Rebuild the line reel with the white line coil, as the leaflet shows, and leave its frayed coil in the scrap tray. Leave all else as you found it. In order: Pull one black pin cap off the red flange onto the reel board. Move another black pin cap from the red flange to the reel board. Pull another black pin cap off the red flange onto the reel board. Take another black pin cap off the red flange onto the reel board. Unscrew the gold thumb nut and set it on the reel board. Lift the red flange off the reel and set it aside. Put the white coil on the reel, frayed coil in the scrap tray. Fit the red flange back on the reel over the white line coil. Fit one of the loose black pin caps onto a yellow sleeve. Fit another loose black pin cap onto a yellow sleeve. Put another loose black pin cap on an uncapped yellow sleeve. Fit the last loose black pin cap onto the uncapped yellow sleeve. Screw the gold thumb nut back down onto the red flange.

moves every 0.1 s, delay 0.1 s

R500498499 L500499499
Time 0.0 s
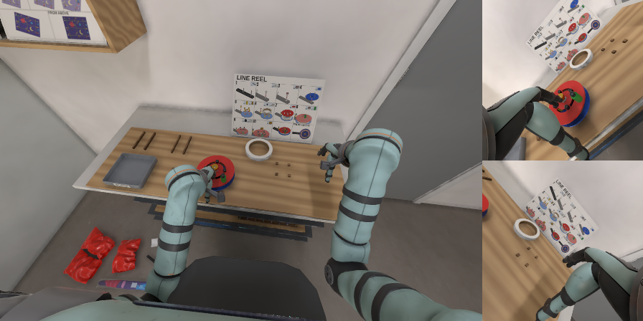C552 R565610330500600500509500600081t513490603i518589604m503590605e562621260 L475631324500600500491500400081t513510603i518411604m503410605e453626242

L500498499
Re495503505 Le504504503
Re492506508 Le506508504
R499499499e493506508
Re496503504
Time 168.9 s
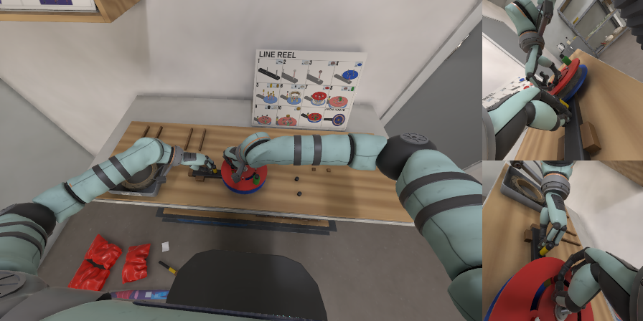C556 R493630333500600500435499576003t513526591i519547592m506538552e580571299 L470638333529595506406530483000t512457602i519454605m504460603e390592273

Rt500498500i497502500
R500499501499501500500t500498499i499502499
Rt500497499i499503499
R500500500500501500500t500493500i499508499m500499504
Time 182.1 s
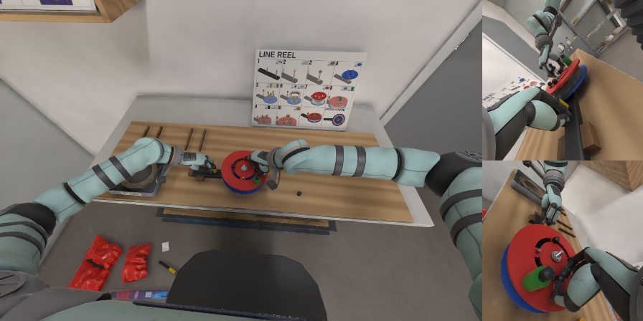C556 R513631330494600504431493573004t515526590i516547591m505538552e600572290 L470638333529595506406530483000t512457602i518454605m504460603e390592274

Ri504484490
R500503501499500498500
R499499501499500496500
R497496501499501494500
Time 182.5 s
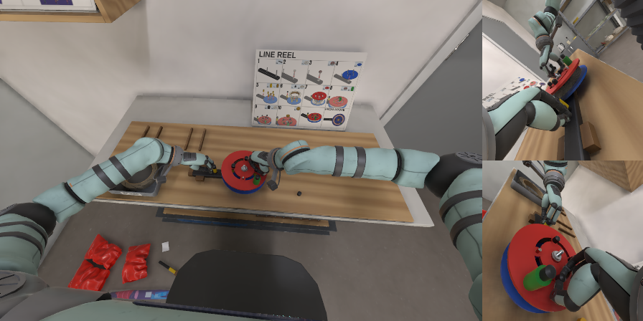C556 R513632330494600504431493572003t515527590i516547590m505538552e600572290 L470638333529595506406530483000t512457602i518454605m504460603e390592274

R497494501499500493500
R498496501499500496500t501516491i503485490
Rt501512494i503489493
R499498501t501508496i502492495
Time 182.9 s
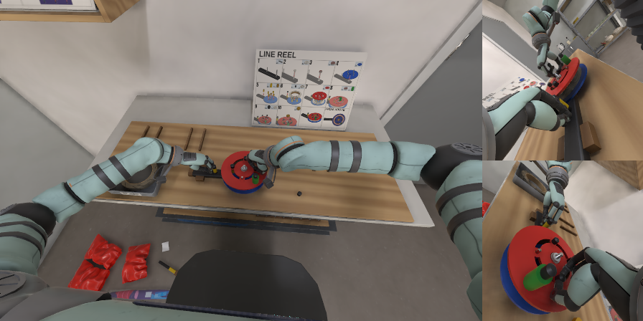C556 R513630330502600503431499573003t515527590i515547592m505538552e597570292 L470637333529595506406530483000t512457602i519454605m504460603e390592273

Rt501510495i502490494
Rt501512494i503489493
Rt501514493i502487492
Rt501516491i502486490
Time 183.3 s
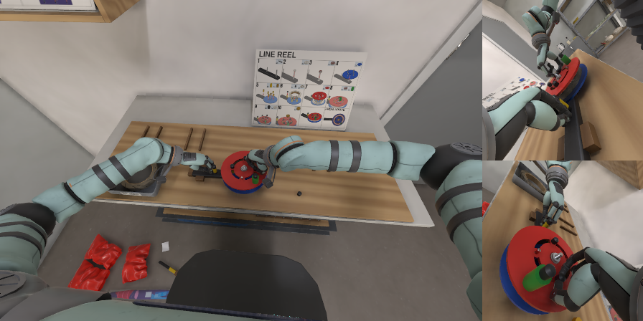C556 R513630330502600503432499573003t515527591i517547592m505538552e597570292 L470637333529595506406530483000t512457602i519454605m504460603e390592273

Rt502518490i504484489
Rt502514493i503487492
R500499501499499499500t501505498i501495498
Rt500499500i500501500
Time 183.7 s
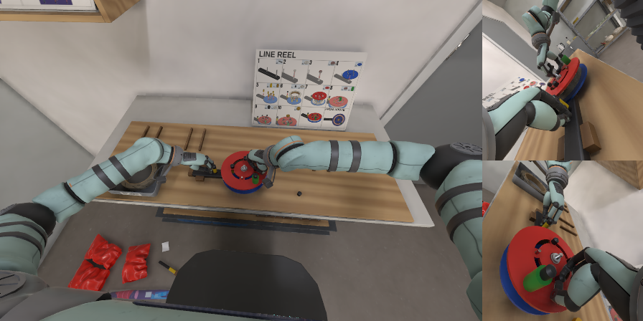C556 R512630330502600503431499573003t515527591i515547592m505538552e597570292 L470638333529595506406530483000t512457602i519454605m504460603e390592273

R500499501500499500500t500498500
Rt500498500i500502500
R500499500t500498499i500502499
R500497500t499495499i499507499m500500502
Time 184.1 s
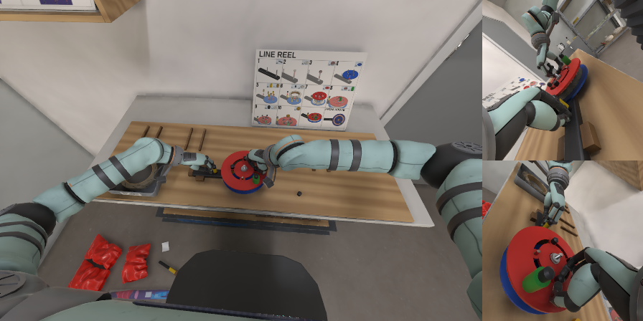C556 R513630330502600503430499572007t515524591i515549592m505538552e597569292 L470638333529595506406530483000t512457602i519454605m504460603e390592273

R499484501499497500500t498489499i498513499m500499505
R500471500499492500500t498487501i498514500m500500506
R507470497499482500500t499494500m500500505
R515475494499473500500t500499500m500500505
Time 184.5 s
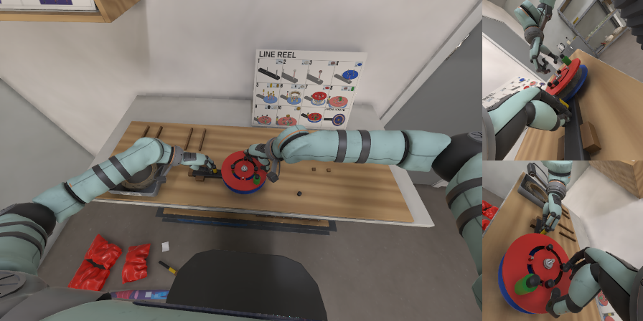C556 R513621329502600503424500565025t513513591i514562591m505537557e599564293 L470638333529595506406530483000t512457602i519454605m504460603e390592273

R527485489498469500500m500499504
R538494484498469500500
R542498482498469500500t500501500
R542500482498468500500
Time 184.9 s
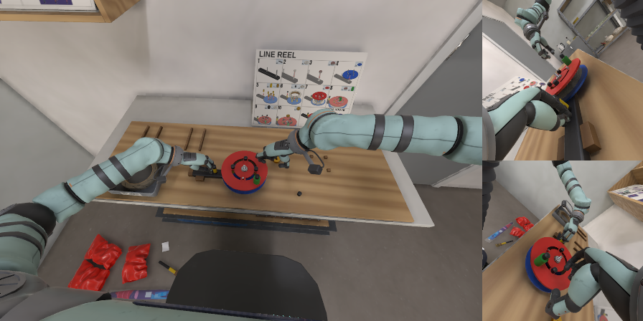C556 R527616323501600503403501524025t513513591i513565591m505536562e609552288 L470638333529595506406530483000t512457602i519454605m504460603e390592273

R541500482498467500500
R539502482498468500500
R533512486498473500500
R525523489498479500500
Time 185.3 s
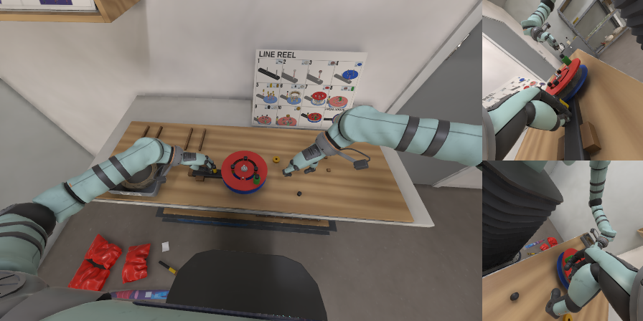C556 R544617315500600502403500476024t513514591i513565591m505536562e618553278 L470638333529595506406530483000t512457602i519454605m504460603e390592274

R514532494498488499500
R505537498
R500534500
R499528501
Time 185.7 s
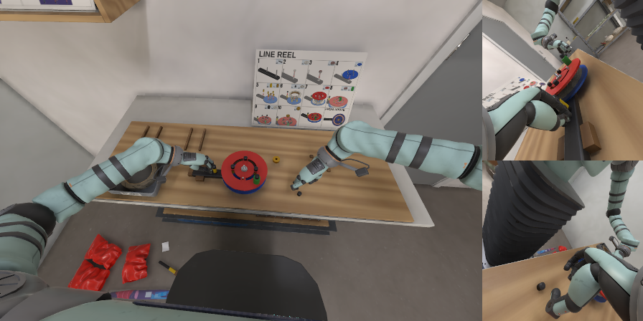C556 R549631313500600500408500462024t513514591i513565591m505536562e618561277 L470638333529595506406530483000t512457602i519454605m504460603e390592273

R500521501
R500514500
R499507500
Re499498501
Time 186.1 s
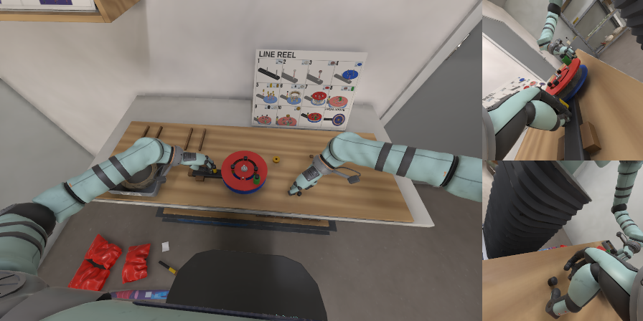C556 R549640312500600500408500462024t513514591i513565591m505536562e616568277 L470638333529595506406530483000t512457602i519454605m504460603e390592273

hold
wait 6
R499499501
hold
hold
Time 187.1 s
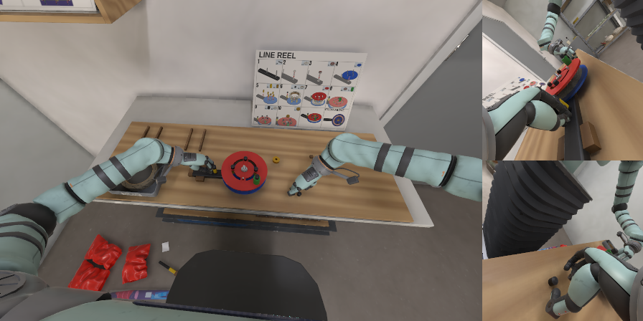C556 R549640313500600500407500462024t513514591i513565591m505536562e616567278 L470638333529595506406530483000t512457602i519454605m504460603e390592274

R499502500t500502500i500497500
R499505500t501505500i501495500
R500506500
R500506501i501495500
R500505501i500495500
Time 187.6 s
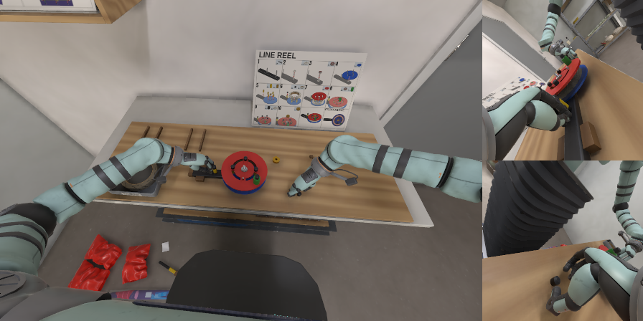C556 R549642312500600500407500462018t514517591i514560591m505536562e616569277 L470638333529595506406530483000t512457602i519454605m504460603e390592274

R499504501t500501500i500495500
R499502501t500503500i500495500
R499501501t500504500i500495500
Rt500504500i500495500
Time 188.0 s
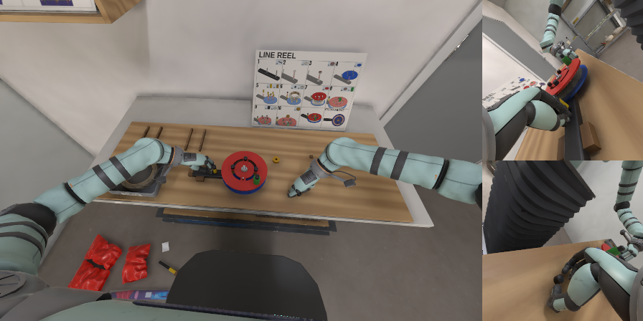C556 R549644313500600500407500462013t514520591i515555591m505536562e615570277 L470638333529595506406530483000t512457602i519454605m504460603e390592274

Rt501504500i501495500
Rt501504500i501495500
Ri500495500
Rt500501500i500499500
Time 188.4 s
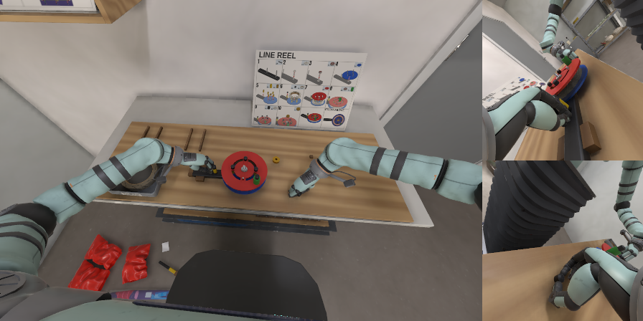C556 R549645313500600500407500462006t515524591i515549592m505536562e615570278 L470638333529595506406530483000t512457602i519454605m504460603e390592274

Rt499501499i500498499
Rt500503497i501496497m500500498
R500498500t500505497i501495497m500500497
R500488500
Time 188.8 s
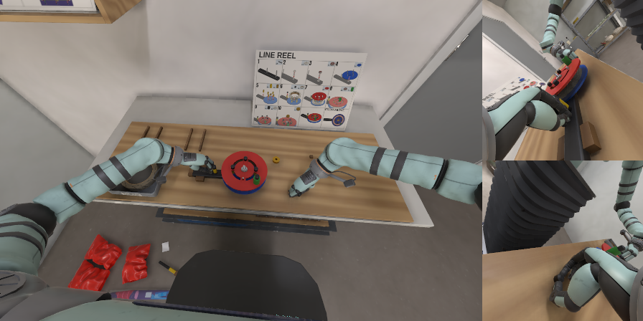C556 R549645313500600500407500462004t514525590i515548592m505536561e615570278 L470638333529595506406530483000t512457602i519454605m504460603e390592274

R500476501t501506498i501494497m500500497
R500465501
R498456501m500500497
R493453502
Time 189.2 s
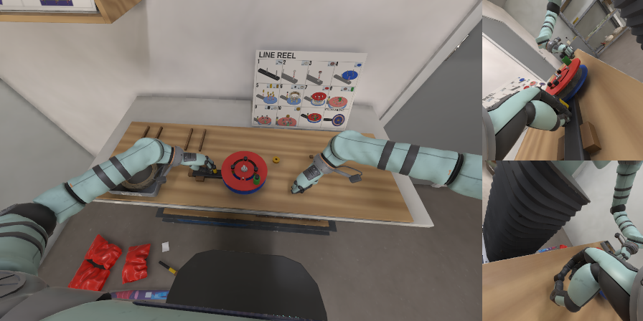C556 R549635312500600501407501462003t515526590i515547591m505536558e617564277 L470638333529595506406530483000t512457602i519454605m504460603e390592274

R487456503e499475507
R472471506m500500498e488485517
R457487508e477498525
R451495510e470504528
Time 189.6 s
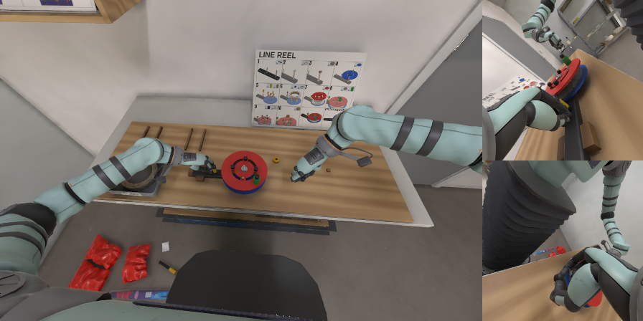C556 R542617314500600501407501462003t515526590i515547591m505536556e616555281 L470638333529595506406530483000t512457602i518454605m504460603e390592274

R450498509m500501498e467506527
R450499509e466506525
R451500509e464505523
R454501509e464505520
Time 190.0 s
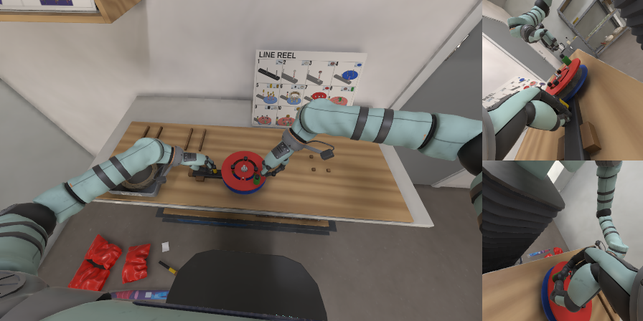C556 R521616317501600500408501462004t515526590i515547591m505537553e601556293 L470638333529595506406530483000t512457602i519454605m504460603e390592274

R459503508e466505515
R469510505
R480517503
R491518503
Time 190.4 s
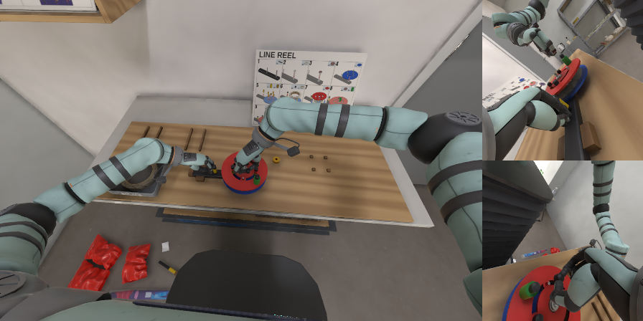C556 R503618320501600499408501462004t515526590i515547591m505537553e587559300 L470638333529595506406530483000t512457602i519454605m504460603e390592274

R498515502
R500509501
hold
hold
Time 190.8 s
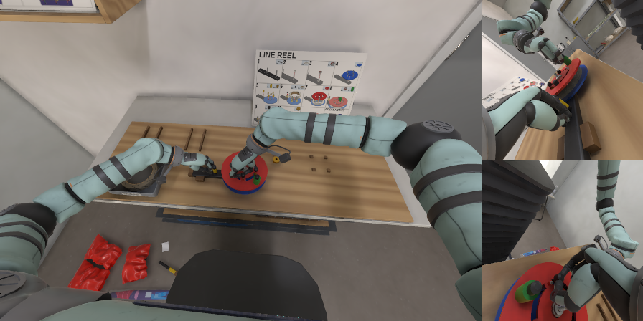C556 R501625321500600500407500462004t515526590i515547591m505537553e583564300 L470638333529595506406530483000t512457602i519454605m504460603e390592273

hold
hold
R500503501
R499506502
R499506502
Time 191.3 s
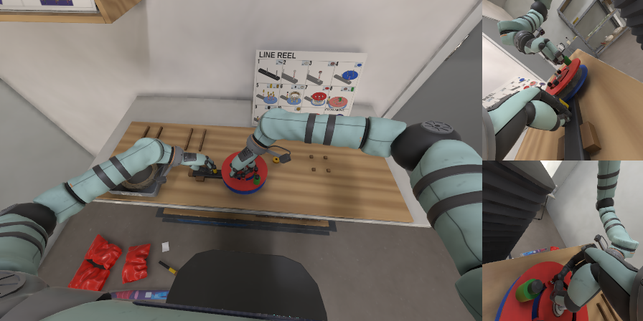C556 R501625321500600500407500462004t515526590i515547591m505537553e583564300 L470638333529595506406530483000t512457602i519454605m504460603e390592274

R500505501
R500505500
R500504500
R500503501
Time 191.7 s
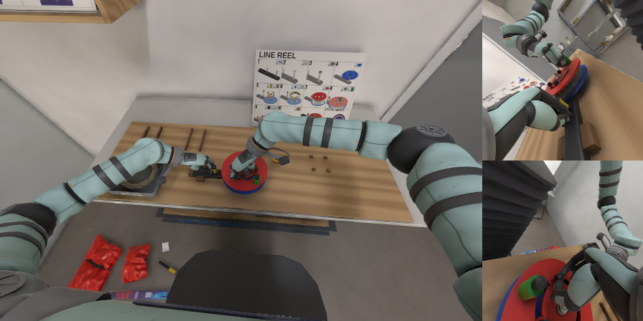C556 R501628321500600500407500462004t515526590i515547591m505537553e583566300 L470638333529595506406530483000t512457602i519454605m504460603e390592274

R500503501
hold
hold
hold
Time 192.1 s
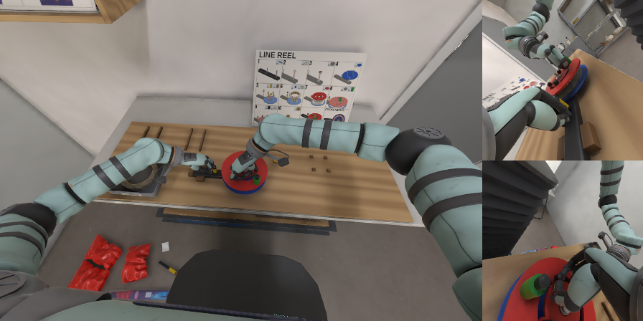C556 R501629321500600500407500462004t515526590i515547591m505537553e583567300 L470638333529595506406530483000t512457602i519454605m504460603e390592274

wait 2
R500502501t501510496i502490495m500500501
R500503500t502516492i503485490
R499504500502500500500t502517491i504483489
R499505499503500500500t503518490i504483488
R500505499503500500500m500500499
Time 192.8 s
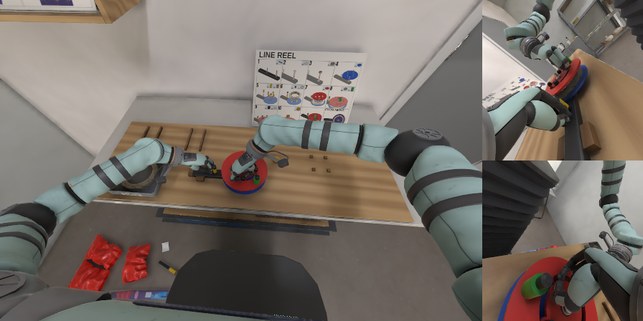C556 R501631321500600501407501462003t514526590i516547591m505537554e583568299 L470638333529595506406530483000t512457602i519454605m504460603e390592274

R501506500503500499500
R500508500
R500508501
R501509501500500500500
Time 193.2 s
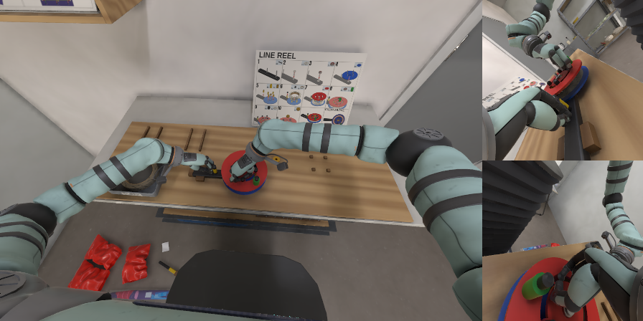C556 R500632321501600506407503462003t514526590i515547591m505537553e583568300 L470638333529595506406530483000t512457602i519454605m504460603e390592274

hold
R501505501499500500500
R501501502497500500500
R501498504494500501500
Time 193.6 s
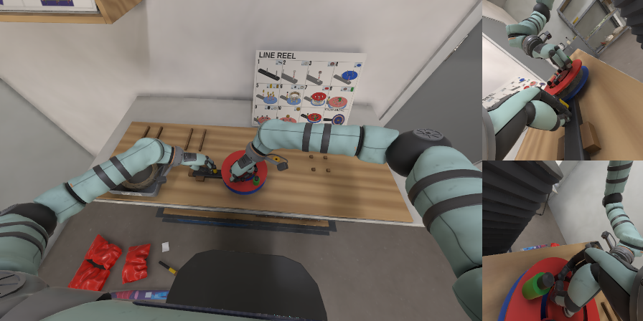C556 R501632321501600505407503462003t514526590i515547591m505537553e583568300 L470638333529595506406530483000t512457602i518454605m504460603e390592274

R501496504493500501500
R500497503
hold
hold
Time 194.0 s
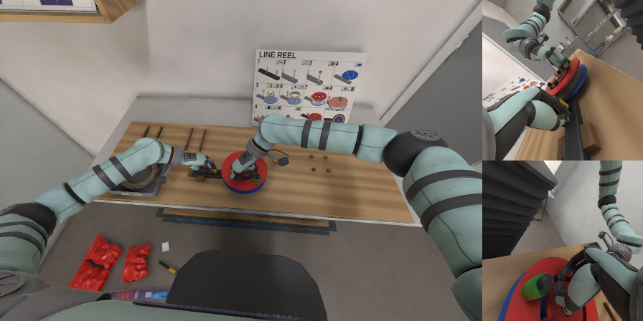C556 R501630321500600498408499462003t514526591i515547592m505537553e582568299 L470638333529595506406530483000t512457602i519454605m504460603e390592273

R500499501
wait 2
Rt501510495i502491495
R500499501500499500500t500500499i500499500
Rt500499500i500501500
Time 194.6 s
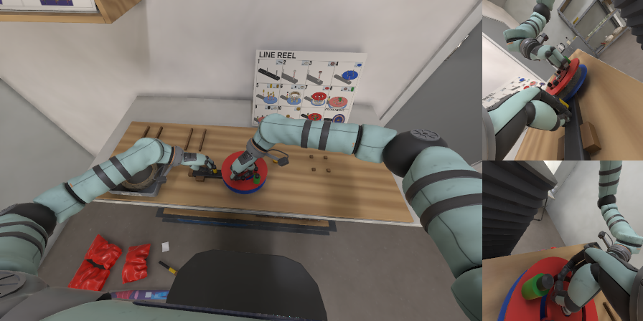C556 R501630321500600498407499462003t514526591i516547592m505537553e582568299 L470638333529595506406530483000t512457602i519454605m504460603e390592274

Rt500498500i499502500
R500499501t500497500i499502499
R500496501t500497500i499503500
R500483500500501500500t499493501i498510500m500499504e504487503
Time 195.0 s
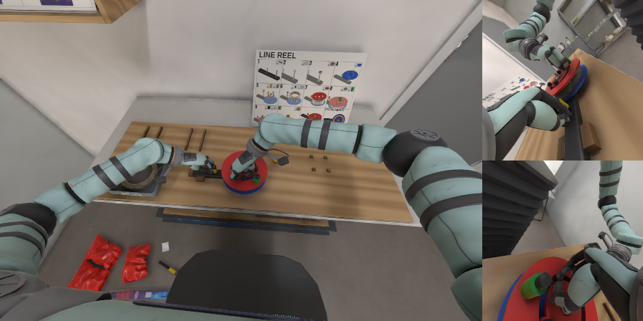C556 R501630321500600498408499461007t514524591i515549592m505537553e582568300 L470638333529595506406530483000t512457602i519454605m504460603e390592274

R502470502500503500500t499489500i498514500m500499506e508478504
R512469510500505500500t499487501i498516499m500499506e513478501
R523474519500506500500t499492499m500500505
R532485525500506500500m500500504
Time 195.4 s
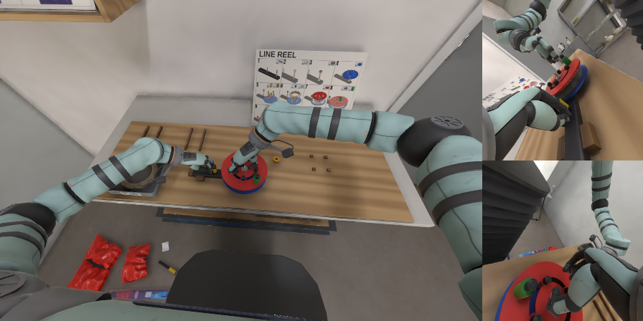C556 R503619323500600499406499465023t513513591i513563592m505536558e586560300 L470637333529595506406530483000t512457602i519454605m504460603e390592273

R537496529500505500500
R538500531500505499500
R538501531500505499500
R536508529501505500500
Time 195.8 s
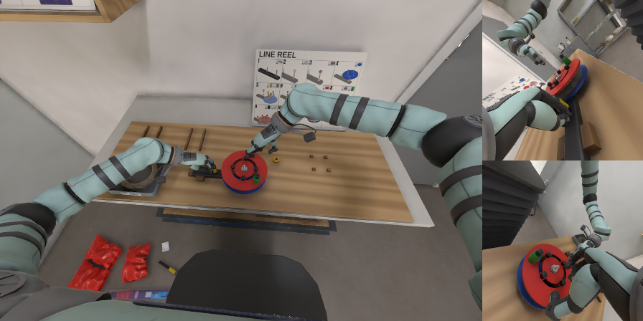C556 R519616335500600499404499474030t513510591i513568591m505536562e593558297 L470638333529595506406530483000t512457602i519454605m504460603e390592273

R532517525501505500500
R520527516501503499500
R508536507e493517499
R501536502
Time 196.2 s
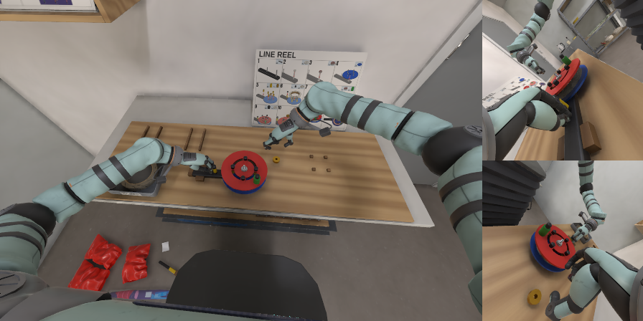C556 R532623345499600500402499480030t513510591i513568591m505536562e594563296 L470638333529595506406530483000t512457602i519454605m504460603e390592273

R499529501
R499522500
R499516500
R500508501
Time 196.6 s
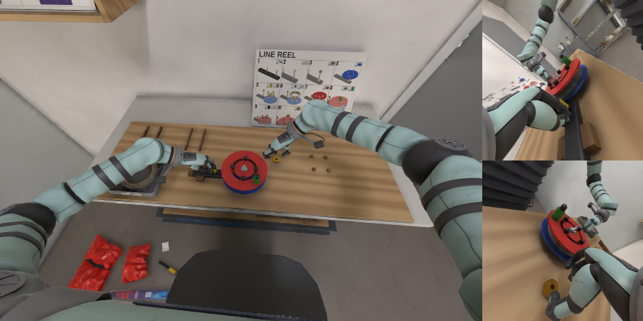C556 R533637346500600500402500480030t513510591i513568591m505536562e591571295 L470638333529595506406530483000t512457602i519454605m504460603e390592273

hold
hold
R499499500
hold
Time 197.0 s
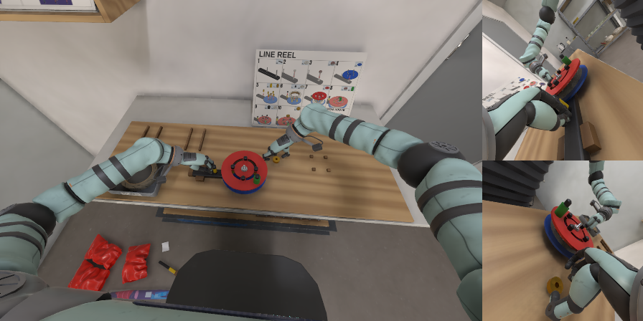C556 R533639346500600500402500480030t513510591i513568591m505536562e590572295 L470638333529595506406530483000t512457602i519454605m504460603e390592273

hold
hold
R501505503500501500500t501505500i501495500
R503509506
R502509504i501495500
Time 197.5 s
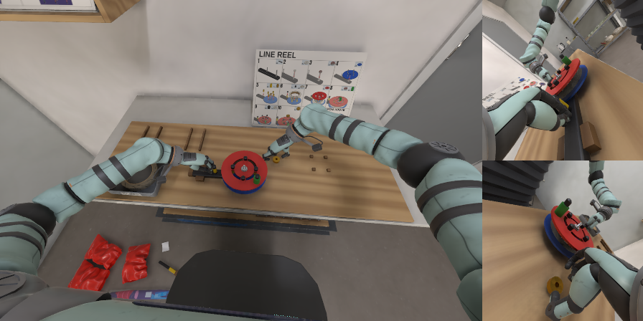C556 R533640346500600500402500480029t513511591i513567591m505536562e590573295 L470638333529595506406530483000t512457602i519454605m504460603e390592273

R501507502t500503500i500495500
R500505501t500502500i500495500
R499504500t500502500i500495500
Rt501502500i501495501
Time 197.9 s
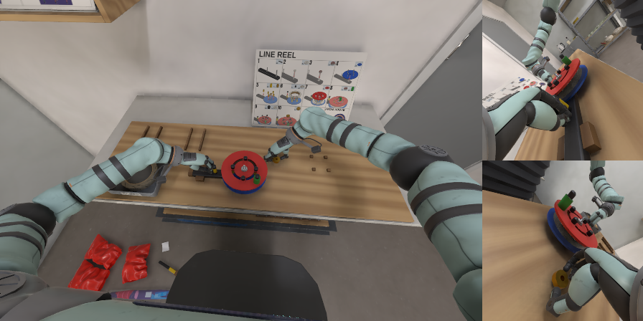C556 R534643347500600500402500481020t513516591i514561591m505536562e588575295 L470638333529595506406530483000t512457602i519454605m504460603e390592273

Rt501503500i501495501
Rt501504500i501495500
Rt500502500i500494500
Rt500502499i500497498
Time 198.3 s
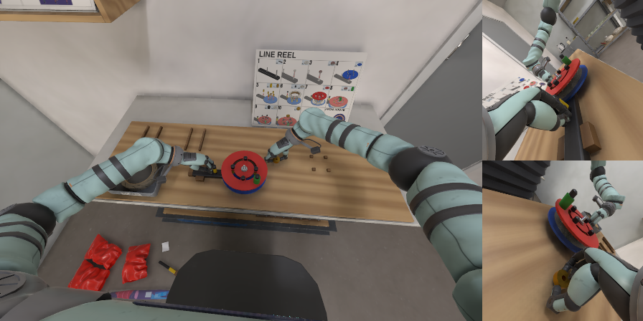C556 R533644347500600500402500481014t514519591i515555592m505536562e588575295 L470638333529595506406530483000t512457602i519454605m504460603e390592273

R500498501t500505498i501495497m500500498
R500489501t500508497i501493496m500500497
R500478500t500507498
R500467500499497500500t501507497i502491496m500500497
R499459501499494500500m500500497e506475506
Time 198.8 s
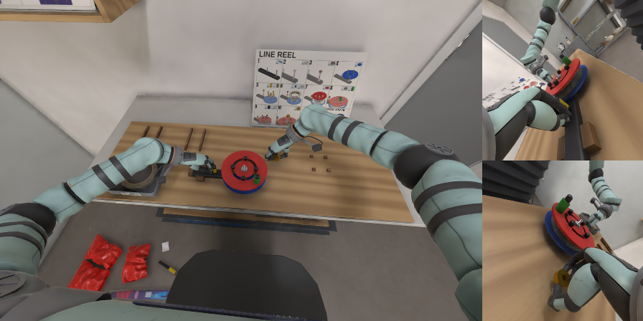C556 R534639347500600501402500481012t514521591i514555592m505536559e590573295 L470638333529595506406530483000t512457602i519454605m504460603e390592273

R497456500500492500500t500507497e504472506
R492457496500491500500m500500497
R479468489499491500500
R467482483499491500500
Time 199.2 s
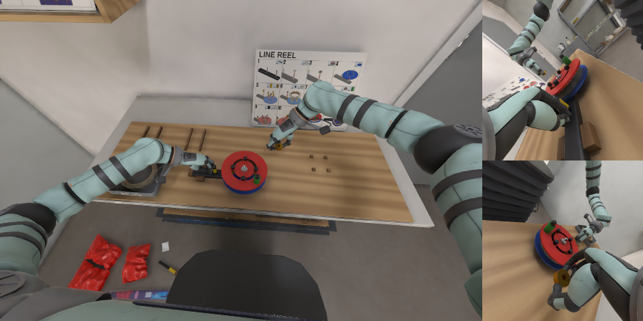C556 R532621346500600501405500470012t514521591i515555592m505536556e592562297 L470638333529595506406530483000t512457602i519454605m504460603e390592273

R461492480499491500500m500501498
R460497479499492500500
R462499480500493501500
R466500482500494501500e483499506
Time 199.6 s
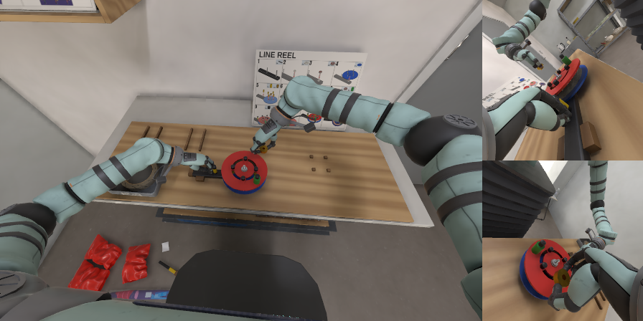C556 R516616337500600500409500458012t514521591i515555592m505537554e586560300 L470638333529595506406530483000t512457602i519454605m504460603e390592273

R473504485499495500500
R480508489500496500500
R488510495
R496512499500499500500
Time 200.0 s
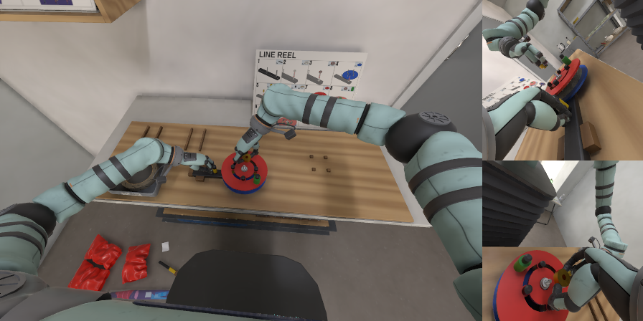C556 R504618330500600500413500450012t514521591i515555592m505537553e579561302 L470638333529595506406530483000t512457602i519454605m504460603e390592273

R501508500
R501502500
hold
hold
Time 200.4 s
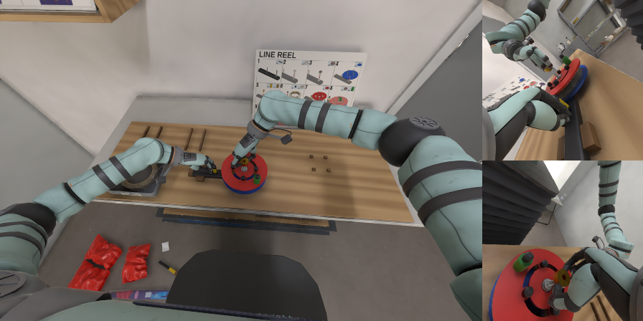C556 R503621330500600500414500450012t514521591i515555592m505537553e578563302 L470638333529595506406530483000t512457602i519454605m504460603e390592273

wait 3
R500502501500500501500
R500505502
R499505502500500501500
R499505501
